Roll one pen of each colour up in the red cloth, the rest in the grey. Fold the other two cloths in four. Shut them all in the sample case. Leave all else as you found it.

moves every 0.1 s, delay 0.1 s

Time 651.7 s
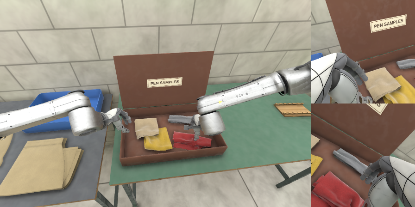C543 R549652360500600500509500600065t512509634i525593636m507588634r490543571e613545331 L466631351543590506515500401035t514475634i525424635m507424635r489456572e367579287

Rt498485499i494514499m500465454
Rt498489499i494509499m503480463
Rt499493499i496506499m501493481
Rm500498492
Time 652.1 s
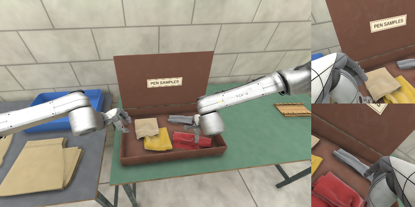C543 R549652360500600500509500600071t509492634i517610635m507548587r490543571e612545331 L466631351543590506515500401035t514475634i525424635m507424635r489456572e367579287

Rm500500494
R500501499t500503500i500499500m500500496
R500503499500501500500t501506501i500495501
R500506500t502509500i500493500
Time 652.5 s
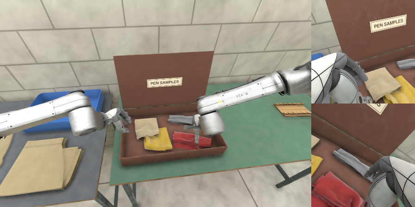C543 R549652360500600500509500600068t509492633i516607636m507547580r490543571e612545331 L466631351543590506515500401035t514475634i525424635m507424635r489456572e367579287

R500508500500501500500t502510500i500494499
R500508500500501500500t502510500i500495499
R500507500500501500500t502510497i500494499
R500507500500501500500t501505499i500496500
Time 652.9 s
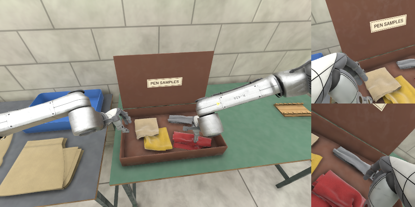C543 R549655361500600500511500599052t511505634i516598636m507547580r490543571e612548331 L466631351543590506515500401035t514475634i525424635m507424635r489456572e367579287

R500507500500502500500t501504497i500496499
R500507500i500496496
R500507500501501500500t500506499i500496500m500500499
R500507500501501500500t500501499i500500499m500501500
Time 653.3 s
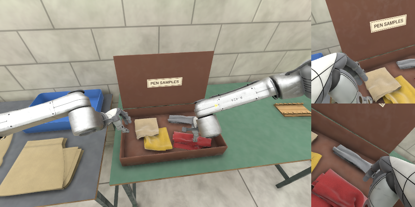C543 R549658361500600499513501599042t512511631i517591633m507547580r490543571e611550332 L466631351543590506515500401035t514475634i525424635m507424635r489456572e367579287

R500507500i500499498m500501500e495504505
R500508500500501500500m500500501
R500507500500502500500
R500507500
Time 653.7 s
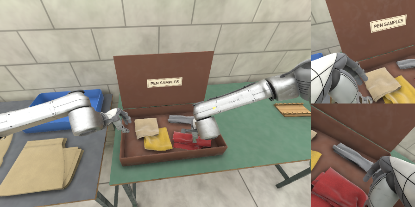C543 R549661361500600500515500599041t513512630i517590632m507547581r490543571e609552333 L466631351543590506515500401035t514475634i525424635m507424635r489456572e367579287

R500507500500501500500
R500507499
R500504499
hold
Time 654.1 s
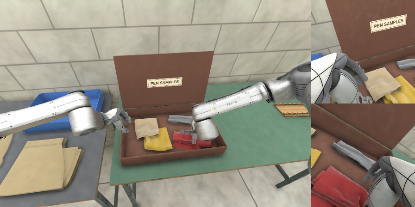C543 R549664362500600500516500599041t513512630i517590631m507547581r490543571e608554334 L466631351543590506515500401035t514475634i525424635m507424635r489456572e367579287

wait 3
R500501500
hold
R500500500
hold
hold
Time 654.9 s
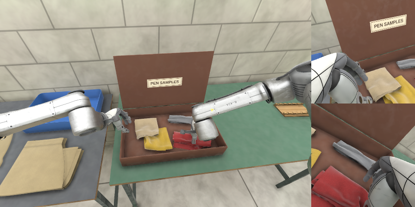C543 R549664362500600500516500599041t513512630i517590631m507547581r490543571e608554334 L466631351543590506515500401035t514475634i525424635m507424635r489456572e367579287

hold
R500505498
R500509497
R500511498
R500511499
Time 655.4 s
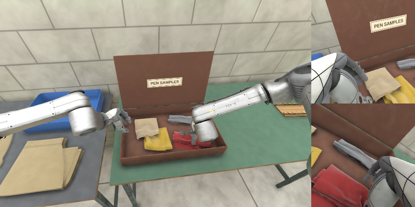C543 R549666362500600500516500599041t513512630i517590631m507547581r490543571e608556334 L466631351543590506515500401035t514475634i525424635m507424635r489456572e367579287

R500509499
R500507499
R500505499
R500504499
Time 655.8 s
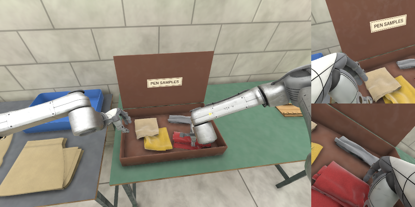C543 R549670362500600500516500599041t513511630i517590631m507547581r490543571e607559334 L466631351543590506515500401035t514475634i525424635m507424635r489456572e367579287

hold
hold
Rt501503497i500497497
R501502499t502506493i500493493
R500503499t502509493i500491493
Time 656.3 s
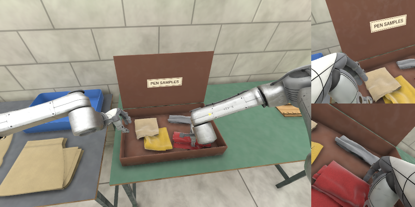C543 R549670362500600500516500599040t513512629i517589631m507547581r490543571e607559334 L466631351543590506515500401035t514475634i525424635m507424635r489456572e367579287

R500502499t502510496i500491496
R500502499t502509499i501491499
Ri500497499
R500502499i501496500
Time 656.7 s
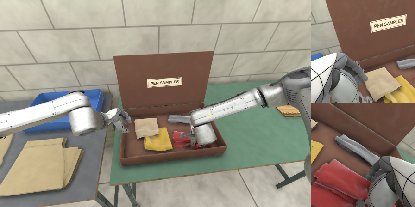C543 R549671361500600500516500599023t515523623i517577624m507547581r490543571e607560334 L466631351543590506515500401035t514475634i525424635m507424635r489456572e367579287

Rt500501500i500499499
R500502500t499495502i501495499m500500499r500500499
Rt500502499i502489498m500500496r500500497
R500502499t500506497i502488497r500500497
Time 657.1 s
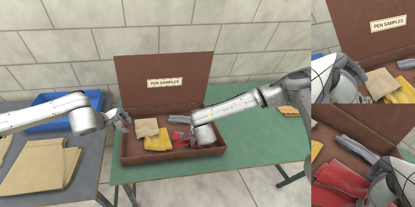C543 R549671362500600500516500599022t515523623i517575623m507547581r490543571e607560334 L466631351543590506515500401035t514475634i525424635m507424635r489456572e367579287

Rt500507497i501491498m500500496r500500497
Rt500505499i500494499m500500497r500500497
Rt500504500m500500497r500500497
Rt500504500m500500497r500501497
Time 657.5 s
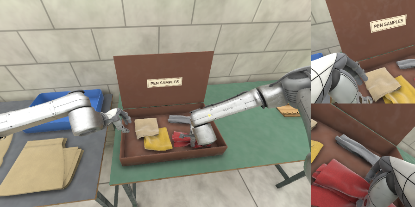C543 R549671362500600500516500599020t515522622i518570623m507547575r490544567e607560334 L466631351543590506515500401035t514475634i525424635m507424635r489456572e367579288

Rm500500497
Rr500501498
Rm500501498
Rr500501499
Rr500501499
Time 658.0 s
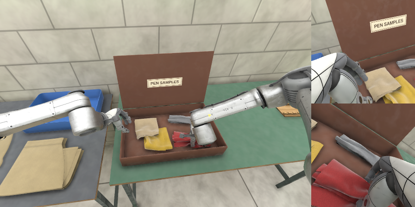C543 R549671362500600500516500599021t515522622i518570623m507548571r489545563e607560334 L466631351543590506515500401035t514475634i525424635m507424635r489456572e367579287

Rm500500499
hold
Ri501495499
hold
Rm500500501r500500501
Rm500500502
R500502499t500505499r500499501
R500501499t500505499
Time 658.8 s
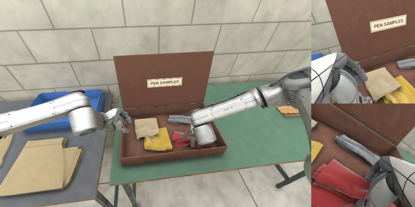C543 R549671362500600500516500599021t515522622i518570623m507548571r489546563e607560334 L466631351543590506515500401035t514475634i525424635m507424635r489456572e367579287

hold
R500501498t500505500r500500501
Rt500505500
R500501499
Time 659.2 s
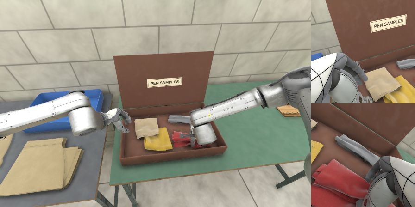C543 R549671362500600500516500599020t515522622i518570623m507548572r489545564e607560334 L466631351543590506515500401035t514475634i525424635m507424635r489456572e367579287

Rt500505499i500494498
Rt500505499
Rt500505499
hold
hold
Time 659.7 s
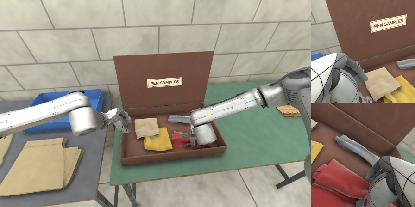C543 R549671362500600500516500599020t515522622i518569623m507548572r489545565e607560334 L466631351543590506515500401035t514475634i525424635m507424635r489456572e367579287

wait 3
R500501499t500505500m500499501
R500500499m500499502r500499501
R500499499
R500499499t500506499i501494498m500500502r500500501
R501498499t500507499i501493498m500500501
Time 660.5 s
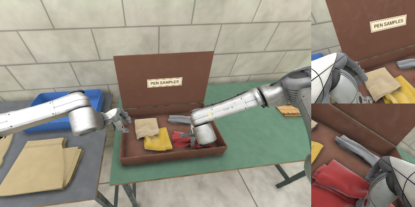C543 R549671362500600500516500599019t515522622i518569623m507547573r489544565e607560334 L466631351543590506515500401035t514475634i525424635m507424635r489456572e367579287

Rt500508499i501493498
R500499499t500508498i501492497m500500499r500500499
R500498499t501509498i502491497
Rt501510498i502491497m500501498
